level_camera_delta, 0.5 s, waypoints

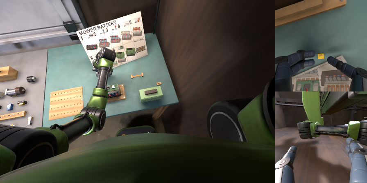R 229 519 -60, 3 -99 -13, 9 13 -99, 126, tips 0 -75 146, 12 74 147, -12 74 147. L -238 789 451, 0 100 0, -99 0 15, 28, tips 0 23 129, 12 -22 131, -12 -22 130. Base. Head -7 68. Camera 1677, 0 93 37, 100 0 0

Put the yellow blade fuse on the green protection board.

R500500500500500500500t500500500i500500500m500500500 L501528500500497500501t500500500i500500500m500500500 B500500500 E500500
